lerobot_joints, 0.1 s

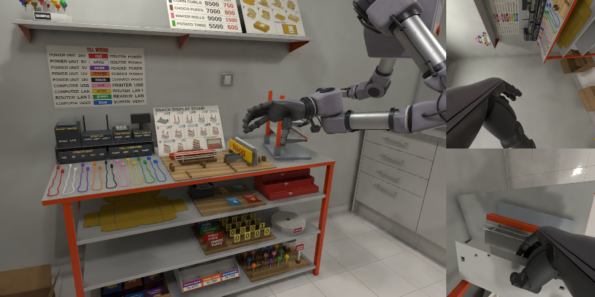R joints 10 36 67 66 -45 133, 563 -530 218, 94 31 -15, -14 -8 -99, 27, tips 15 26 124, 22 68 125, 5 68 125, -11 40 65, -27 38 58. L joints -48 11 128 -70 -54 31, 235 435 354, 5 86 -51, -98 -6 -21, 96, tips 15 12 123, 26 -105 124, 5 -106 125, -16 -106 122, -40 -102 103. Torso joints 717. Base. Camera -153 1144 555, 57 -76 -29, -79 -61 2
{"right_j1.pos": 9.9, "right_j2.pos": 36.4, "right_j3.pos": 67.1, "right_j4.pos": 65.6, "right_j5.pos": -45.3, "right_j6.pos": 133.1, "right_grip.pos": 28, "right_thumb_x.pos": 14.9, "right_thumb_y.pos": 25.5, "right_thumb_z.pos": 124.4, "right_index_x.pos": 22.3, "right_index_y.pos": 67.6, "right_index_z.pos": 125.3, "right_middle_x.pos": 5.0, "right_middle_y.pos": 68.2, "right_middle_z.pos": 125.3, "right_ring_x.pos": -11.3, "right_ring_y.pos": 39.7, "right_ring_z.pos": 64.7, "right_little_x.pos": -27.2, "right_little_y.pos": 38.1, "right_little_z.pos": 58.0, "left_j1.pos": -47.8, "left_j2.pos": 11.1, "left_j3.pos": 127.8, "left_j4.pos": -69.7, "left_j5.pos": -54.4, "left_j6.pos": 31.2, "left_grip.pos": 100, "left_thumb_x.pos": 15.1, "left_thumb_y.pos": 12.0, "left_thumb_z.pos": 123.1, "left_index_x.pos": 25.9, "left_index_y.pos": -105.4, "left_index_z.pos": 124.4, "left_middle_x.pos": 5.0, "left_middle_y.pos": -106.2, "left_middle_z.pos": 125.3, "left_ring_x.pos": -16.1, "left_ring_y.pos": -106.3, "left_ring_z.pos": 121.7, "left_little_x.pos": -39.7, "left_little_y.pos": -102.0, "left_little_z.pos": 103.2, "t1.pos": 716.5, "forward.pos": 0.0, "left.pos": 0.0, "turn_left.pos": 0.0}

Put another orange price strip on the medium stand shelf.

{"right_j1.pos": 9.6, "right_j2.pos": 36.3, "right_j3.pos": 67.4, "right_j4.pos": 65.5, "right_j5.pos": -45.1, "right_j6.pos": 133.2, "right_grip.pos": 28, "right_thumb_x.pos": 14.8, "right_thumb_y.pos": 25.5, "right_thumb_z.pos": 124.5, "right_index_x.pos": 22.3, "right_index_y.pos": 66.8, "right_index_z.pos": 125.3, "right_middle_x.pos": 5.0, "right_middle_y.pos": 68.1, "right_middle_z.pos": 125.2, "right_ring_x.pos": -11.4, "right_ring_y.pos": 39.8, "right_ring_z.pos": 65.8, "right_little_x.pos": -27.4, "right_little_y.pos": 37.9, "right_little_z.pos": 59.3, "left_j1.pos": -47.9, "left_j2.pos": 11.1, "left_j3.pos": 127.8, "left_j4.pos": -69.8, "left_j5.pos": -54.4, "left_j6.pos": 31.2, "left_grip.pos": 100, "left_thumb_x.pos": 15.0, "left_thumb_y.pos": 12.0, "left_thumb_z.pos": 123.1, "left_index_x.pos": 25.9, "left_index_y.pos": -105.4, "left_index_z.pos": 124.4, "left_middle_x.pos": 5.0, "left_middle_y.pos": -106.2, "left_middle_z.pos": 125.3, "left_ring_x.pos": -16.1, "left_ring_y.pos": -106.3, "left_ring_z.pos": 121.7, "left_little_x.pos": -39.7, "left_little_y.pos": -102.0, "left_little_z.pos": 103.2, "t1.pos": 716.5, "forward.pos": 0.0, "left.pos": 0.0, "turn_left.pos": 0.0}
